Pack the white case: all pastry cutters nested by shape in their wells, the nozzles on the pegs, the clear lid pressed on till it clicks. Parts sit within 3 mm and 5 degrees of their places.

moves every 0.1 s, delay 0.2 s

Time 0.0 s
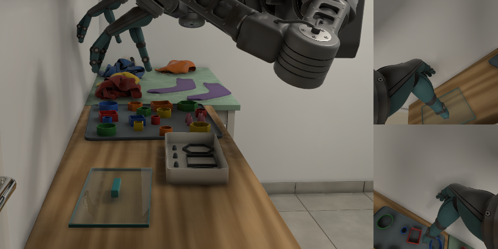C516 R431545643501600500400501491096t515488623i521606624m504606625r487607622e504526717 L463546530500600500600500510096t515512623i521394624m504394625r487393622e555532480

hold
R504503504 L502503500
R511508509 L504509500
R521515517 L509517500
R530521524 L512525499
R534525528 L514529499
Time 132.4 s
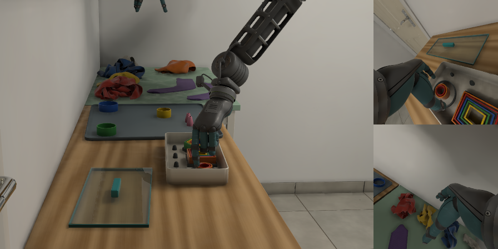C516 R462527779500600500401500489096t515488623i521606624m504606625r487607622e540465856 L511598531500600500544500590048t515496624i515410625m507457572r490460565e577481576

L489499557501503500500
L489500558500503500500
L489500557500503500500
L488500557500503500500
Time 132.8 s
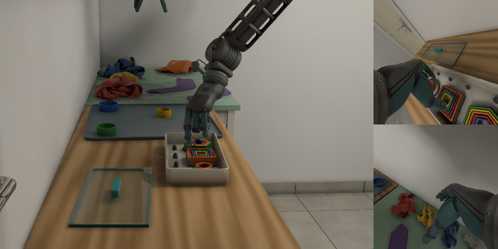C516 R462527780500600500401500489096t515488623i521606624m504606625r487607622e540465856 L505593555500600500549500587047t515496625i515410625m507457574r490460566e578477575

L488501557501503500500
L488501557501503500500e495521506
L489500556500503500500
L488499556500503500500
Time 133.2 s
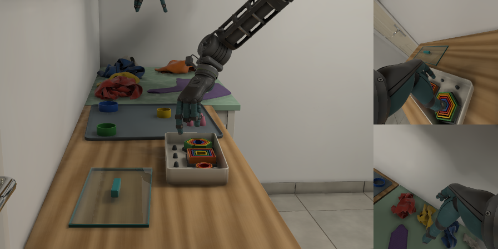C516 R462527780500600500401500489096t515488623i521606624m504606625r487607622e540465856 L501593575500600500552500586047t515496625i515410625m507457574r490460566e578483576

L489500557500503500500
L489500557500504500500
L489500557
L488500557500503500500e487533520
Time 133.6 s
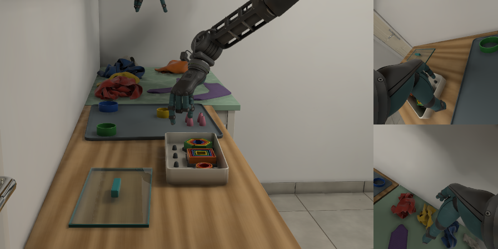C516 R462527780500600500401500489096t515488623i521606624m504606625r487607622e540465856 L495593601500600500556500583047t515496625i515410625m507457574r490460566e574497582

L488500557500503500500e485532522
L488500557500504500500e484532525
L489500557500503500500e484532528
L489500557500503500500e483530531
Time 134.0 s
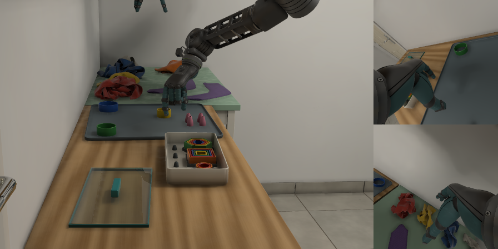C516 R462527780500600500401500489096t515488623i521606624m504606625r487607622e540465856 L490593621500600500559500581047t515496625i515410625m507457574r490460566e570507588

L489500556500503500500e482528533
L489501556500503500500e481526535
L489503556500503500500e480525537
L489506554500503500500e481521538
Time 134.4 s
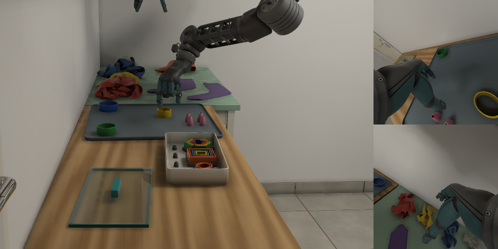C516 R462527780500600500401500489096t515488623i521606624m504606625r487607622e540465856 L485593644500600500562500578047t515496625i515410625m507457574r490460566e562519600

L492513540
L495517523500502501500
L499514509
hold
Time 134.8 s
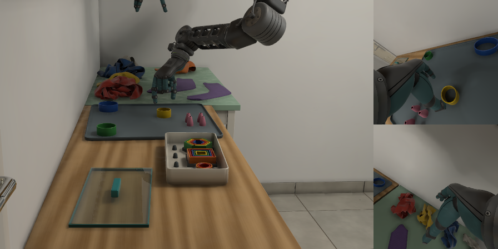C516 R462527780500600500401500489096t515488623i521606624m504606625r487607622e540465856 L480597665500600500565500576047t515496625i515410625m507457574r490460566e554529617

hold
hold
L501504500t500496500i500504500
L501509500
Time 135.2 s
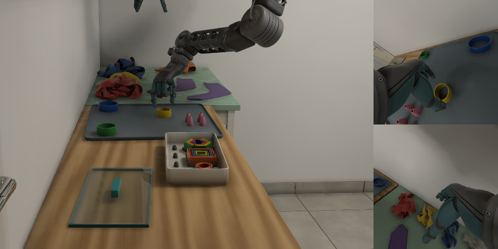C516 R462527780500600500401500489096t515488623i521606624m504606625r487607622e540465856 L480599667500600500566501575047t515496625i515410625m507457574r490460566e554530618

L501514500t500496500i500504500
L500515500t500496500i500505500
L500512501
L500508501t500497500i500505500
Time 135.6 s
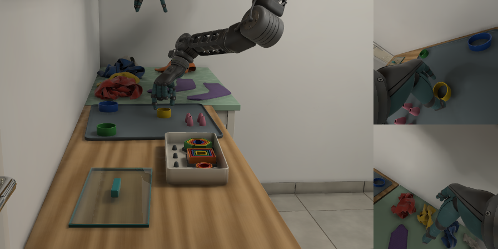C516 R462527780500600500401500489096t515488623i521606624m504606625r487607622e540465856 L480602667500600500566500575042t515492625i515414625m507457574r490460566e554530618

Lt500497500i500505500
Lt500497500i500505500
Lt500497500i500505500
Lt500497500i500505500
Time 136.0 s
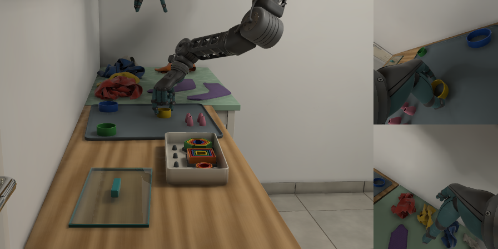C516 R462527780500600500401500489096t515488623i521606624m504606625r487607622e540465856 L480606667500600500566500575036t515489625i515420626m507457574r490460566e555531620

Lt500496500i500505500
Lt500499500i500502500
Lt501492499i501508499m500500499r500500499
Lt501485498i501514497m500500497r500500497
Lt501481497i502519496
L500498500m500500497r500500497
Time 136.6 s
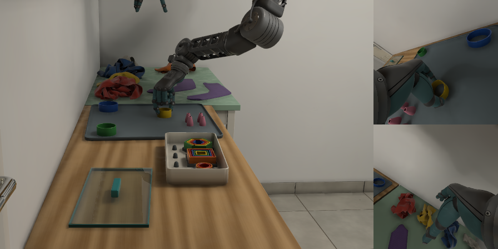C516 R462527780500600500401500489096t515488623i521606624m504606625r487607622e540465856 L480606667500600500566500575030t515486625i515425626m507457574r490460565e555531620

L500488499t501480497i502520496m500500497r500500497
L500477497m500500497
L502469486500499500500m500500497r500500497e502490479
L505469472500498499500e506485470
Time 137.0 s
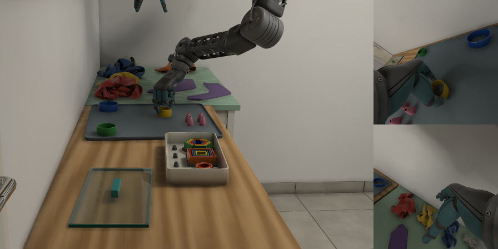C516 R462527780500600500401500489096t515488623i521606624m504606625r487607622e540465856 L480603667500600500566500575029t515485624i515426625m507457569r490460561e555530618

L508479456500497499500t502479496m500500497r500499497e513481463
L511491448500497500500e519478462
L512499444500497500500e520475463
L511500443500497500500m500499498r500499499e520473465
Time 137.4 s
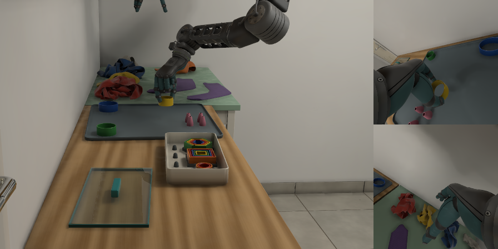C516 R462527780500600500401500489096t515488623i521606624m504606625r487607622e540465856 L482593657500600500564500577029t515485624i514426625m507457567r490460558e558525609

L511501443500497499500e518471467
L511501443500497499500
L511500443500496500500t500480496i503520495m500499499r500499499
L511500444500496500500
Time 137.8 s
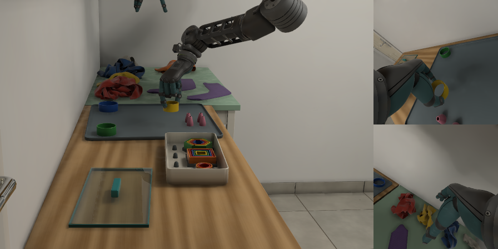C516 R462527780500600500401500489096t515488623i521606624m504606625r487607622e540465856 L488593634500600500561500579029t515485624i514426626m507456564r490458557e566514594

L511500444500497500500
L511500443500497500500
L512500443500497500500
L512500443500497500500
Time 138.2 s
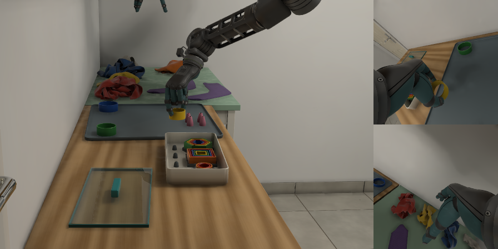C516 R462527780500600500401500489096t515488623i521606624m504606625r487607622e540465856 L493593611500600500557500582029t514485624i514426625m507455563r490457556e573502584

L511500443500497500500
L511500443500497500500
L511500443500497500500
L511500443499497500500
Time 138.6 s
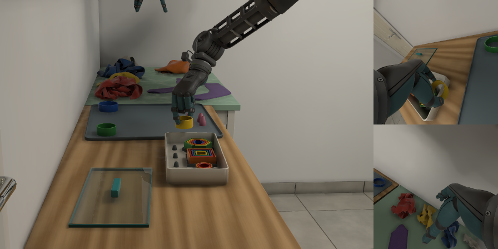C516 R462527780500600500401500489096t515488623i521606624m504606625r487607622e540465856 L498593588500600500554500584029t514485624i514427625m507455563r490457556e577488578

L511500443499497500500
L511500444500497500500
L512500444500497500500
L512500444500497500500
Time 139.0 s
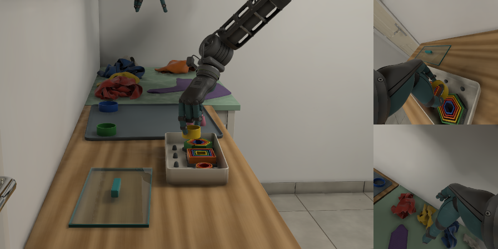C516 R462527780500600500401500489096t515488623i521606624m504606625r487607622e540465856 L503593565500600500550500586029t514485624i514427625m507455563r490457556e578479575

L511501443500497500500t503480497
L510502446500497500500
L508506459499497500500
L505508474
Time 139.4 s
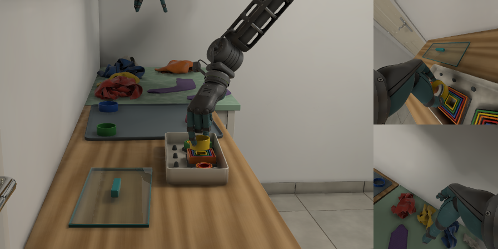C516 R462527780500600500401500489096t515488623i521606624m504606625r487607622e540465856 L508593542500600500547500588029t514485624i514427625m507455563r490457556e578475574

L502507489
L501503496
hold
hold
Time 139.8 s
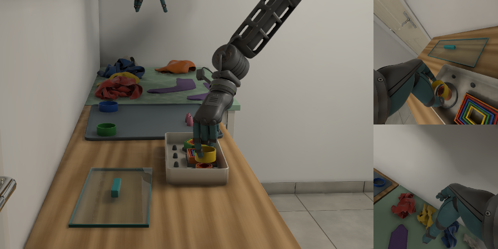C516 R462527780500600500401500489096t515488623i521606624m504606625r487607622e540465856 L511595530500600500544500590030t515485624i514427625m507455563r490457556e578479575

hold
Lt500480497
hold
hold
L498503500
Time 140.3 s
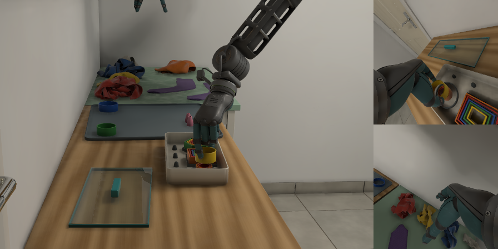C516 R462527780500600500401500489096t515488623i521606624m504606625r487607622e540465856 L511595530500600500544501590030t514486624i514427625m507455563r490457556e578479575

L497507499e496507502
L498514500
L499519500t502479497i503519496
L501520500
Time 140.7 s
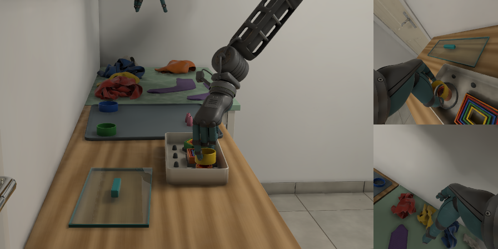C516 R462527780500600500401500489096t515488623i521606624m504606625r487607622e540465856 L511597530500600500544500590030t514486624i514427625m507455563r490457556e578481576

L499516500
L499510500500500500500
L500507500
hold
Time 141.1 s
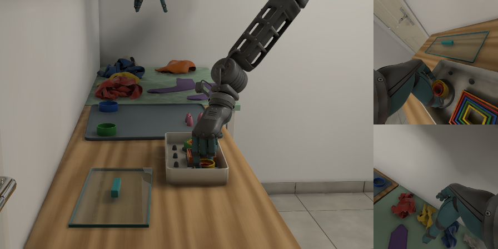C516 R462527780500600500401500489096t515488623i521606624m504606625r487607622e540465856 L510604530500600500544500590029t514485624i515426626m507455563r490457556e576489578

hold
hold
L500500500
L501499500
L501499500
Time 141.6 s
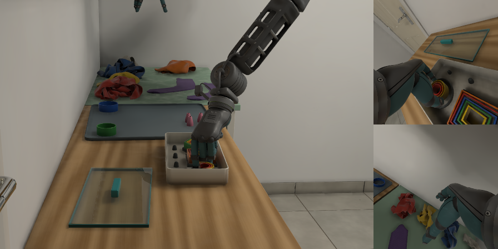C516 R462527780500600500401500489096t515488623i521606624m504606625r487607622e540465856 L510605530500600500544500590030t514486625i515427626m507455563r490457556e576489578

hold
L501501500t503479496
L501502500
hold
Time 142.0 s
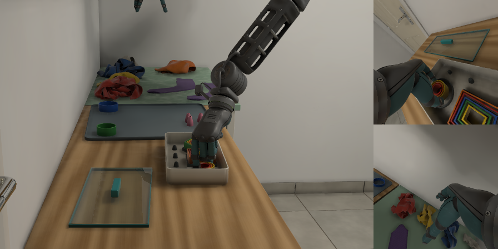C516 R462527780500600500401500489096t515488623i521606624m504606625r487607622e540465856 L511605530500600500544500590030t514486625i515427626m507455563r490457556e576489578

L500502501
hold
hold
L500500500
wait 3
Lt502482497i501516496
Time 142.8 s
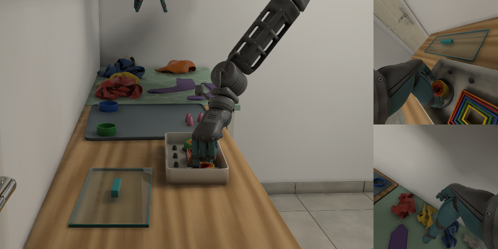C516 R462527780500600500401500489096t515488623i521606624m504606625r487607622e540465856 L511605529500600500544500590030t515485624i515427626m507455563r490457556e576489578

L500501501t501493499i501507499
Lt500501500i500499500
L501500501t500503500i501497500
Lt500504500i500496500
L500497500t500513500i500485500m500501504r500501504
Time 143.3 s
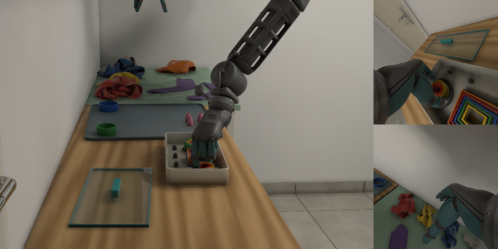C516 R462527780500600500401500489096t515488623i521606624m504606625r487607622e540465856 L511605530500600500544500590031t515487624i515426626m507455563r490457556e576489578

L500486499t500509500m500502507r500501505
L498475501t500504500i500491500m500502508r500501505
L489471513500502500500m500500506r500501506
L477474528501503500500m500499504r500501505
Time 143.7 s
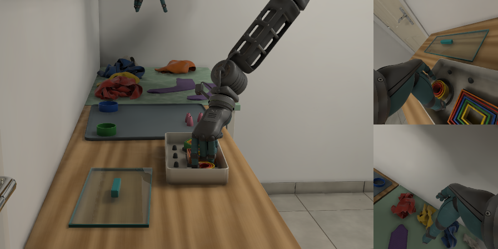C516 R462527780500600500401500489096t515488623i521606624m504606625r487607622e540465856 L511602530500600500544500590048t515497624i515411626m507457568r490458560e577484577

L468485540501504500500r500501504
L463494544500504500500m499500502
L462500547500504500500
L462500547500504500500m500500501
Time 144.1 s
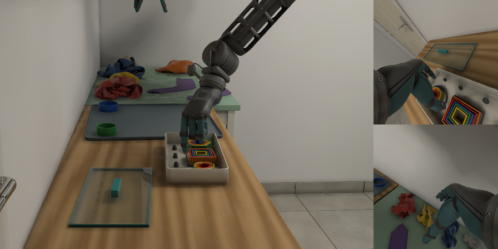C516 R462527780500600500401500489096t515488623i521606624m504606625r487607622e540465856 L503593539500600500547500588047t515496624i515411626m507456573r490460565e577480575

L462500545500504500500
L462500545500504500500
L462500546500504500500e481524512
L462500546500504500500
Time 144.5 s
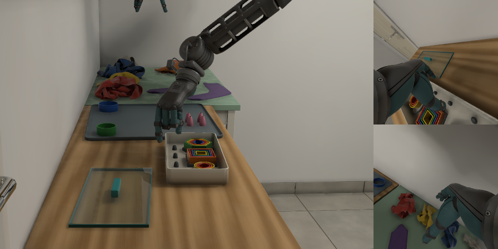C516 R462527780500600500401500489096t515488623i521606624m504606625r487607622e540465856 L485593559500600500553500585047t515495624i515411626m506456574r490460566e571492579

L462500546500504500500
L463500546500504500500
L463500546500504501500
L462500545500504501500
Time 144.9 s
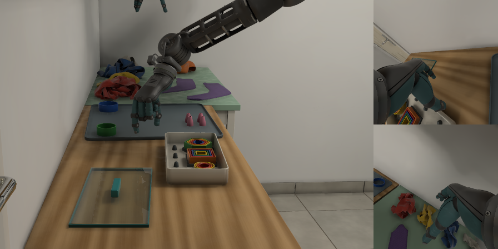C516 R462527780500600500401500489096t515488623i521606624m504606625r487607622e540465856 L469593578501600500557500582047t515495624i515411626m506456574r490460566e562502586

L462500546500504500500
L462500546500504500500e468517527
L463502546500504500500e467515529
L465505542499504501500e468513531
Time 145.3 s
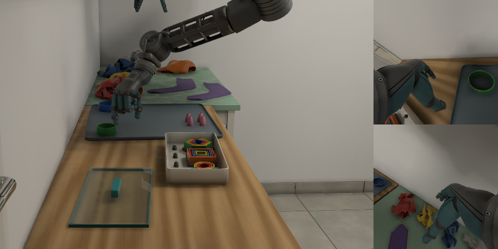C516 R462527780500600500401500489096t515488623i521606624m504606625r487607622e540465856 L453593596500600500562499579047t515495624i515411626m506456574r490460566e550511596

L474513533
L485518520500502500500
L494514508
hold
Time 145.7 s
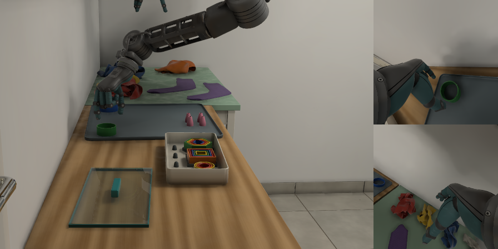C516 R462527780500600500401500489096t515488623i521606624m504606625r487607622e540465856 L440597611500600500565500576047t515495624i515411626m506456574r490460566e539516607

hold
hold
L500505500
L498509500
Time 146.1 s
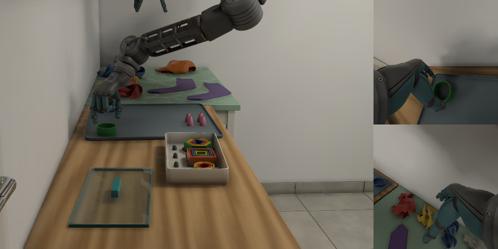C516 R462527780500600500401500489096t515488623i521606624m504606625r487607622e540465856 L439599612500600500566500575047t515495624i515411626m506456574r490460566e538516608

L498511500
L499510500
L500510500
L501509500
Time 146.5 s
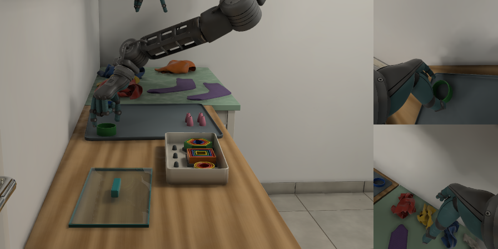C516 R462527780500600500401500489096t515488623i521606624m504606625r487607622e540465856 L439602612500600500566500575047t515495624i515411626m506456574r490460566e537517610

L500506500
hold
hold
hold
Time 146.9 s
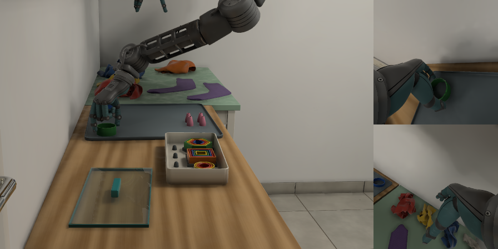C516 R462527780500600500401500489096t515488623i521606624m504606625r487607622e540465856 L439605612500600500566500575047t515495624i515411626m506456574r490460566e536518612

Lt500496500i499503500
hold
Lt500496500i500503500
Lt500496500i500503500
Lt500496500
Lt500496500i500503500
Lt500496500i500503500
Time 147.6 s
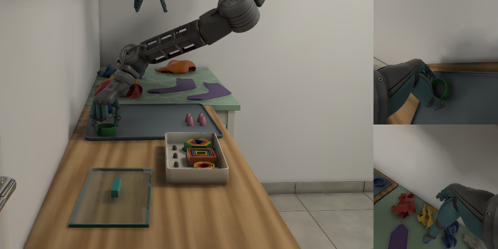C516 R462527780500600500401500489096t515488623i521606624m504606625r487607622e540465856 L439605612500600500566500575041t515491624i515414626m506456574r490460566e536518612

Lt500499500i500501500
Lt501492499i501508499m500500498r500500499
Lt501484498i501515498m500500497r500500497
L500498500t501482498i501517498m500500497
L500487500t501480497i502520498m500500497r500500497
L502476498t501480497m500500497r500500497
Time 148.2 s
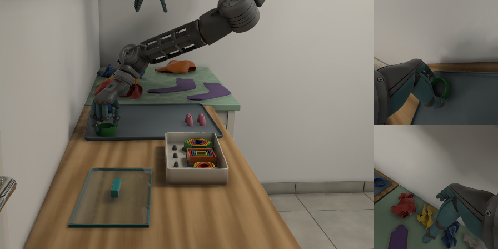C516 R462527780500600500401500489096t515488623i521606624m504606625r487607622e540465856 L439605612500600500566500575036t515487624i515417625m506456573r490460565e536518612

L510469487m500500497
L521472475m500500497r500500497
L532482463e530481461
L536493457m500500497r500499497
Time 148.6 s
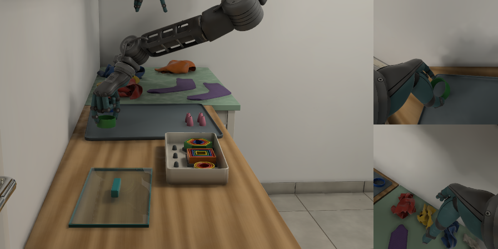C516 R462527780500600500401500489096t515488623i521606624m504606625r487607622e540465856 L440597610500600500566500575034t515486624i515418625m507456569r490460561e540516606

L538500454
L538501455m500500497r500499498
L539501455
L538500454m500499498r500499499
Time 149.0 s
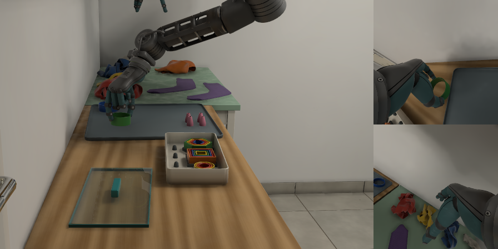C516 R462527780500600500401500489096t515488623i521606624m504606625r487607622e540465856 L456593592500600500566500575034t515486624i515418625m507456565r490459557e556506590

L538500454
L538500454
L538500454
L538500454
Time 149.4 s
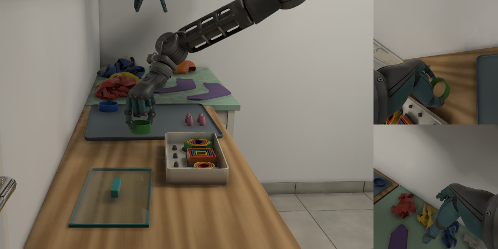C516 R462527780500600500401500489096t515488623i521606624m504606625r487607622e540465856 L470593576500600500566500575034t515486624i515418625m507455563r490458556e565498583

L538500454
L539500454501500499500
L539500454
L538500454
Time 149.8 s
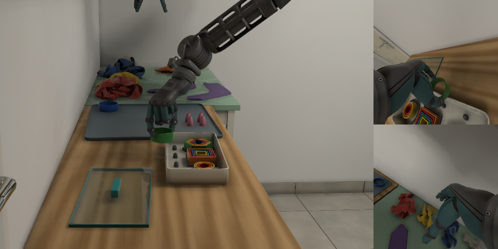C516 R462527780500600500401500489096t515488623i521606624m504606625r487607622e540465856 L486593558500600500566501575034t515486624i515418625m507455563r490458556e574487577

L538501455
L537502457
L529504466
L518507478
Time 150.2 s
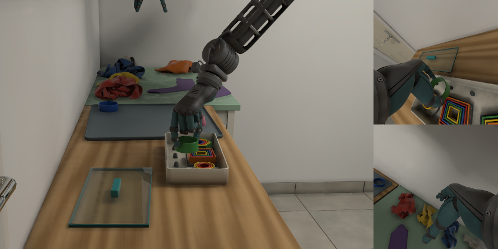C516 R462527780500600500401500489096t515488623i521606624m504606625r487607622e540465856 L502593540500600500566500575034t515486624i515418625m507455563r490458556e577478575

L508506491
hold
L500500499
Lt502481497r500499499
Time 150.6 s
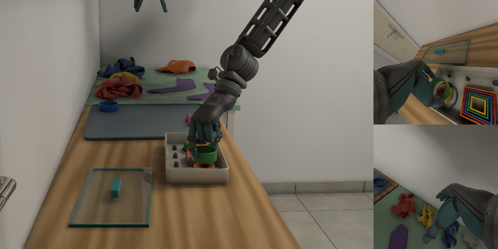C516 R462527780500600500401500489096t515488623i521606624m504606625r487607622e540465856 L511595530500600501566499575034t515486624i515418625m507455563r490458556e579477575

hold
hold
hold
L500503501
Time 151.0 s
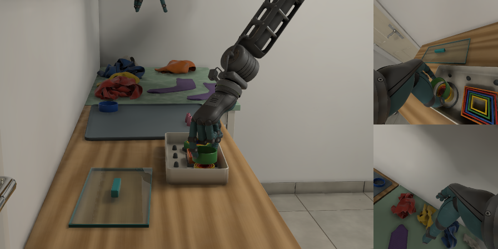C516 R462527780500600500401500489096t515488623i521606624m504606625r487607622e540465856 L511595530500600500566500575034t516486624i515418625m507455563r490457555e579477575

L500508502
L500515502
L500520501e496519505
L500520500e496518506
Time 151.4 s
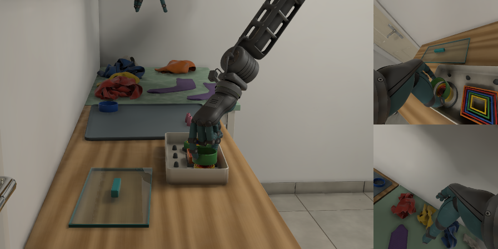C516 R462527780500600500401500489096t515488623i521606624m504606625r487607622e540465856 L511597530500600500566500575034t516486624i515418625m507455563r490457555e579480575

L499515500e497515505
L500510500e499511504
L500506500e499507502
L500503499e499503501
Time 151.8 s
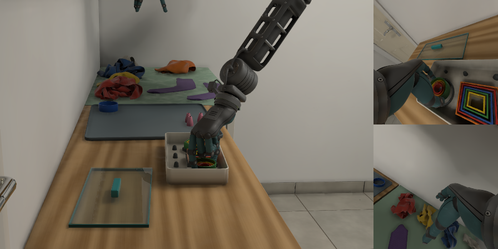C516 R462527780500600500401500489096t515488623i521606624m504606625r487607622e540465856 L511604530500600500566499575034t516486624i515418625m507455563r490457555e577486577

Le501501501
L501501500
hold
hold
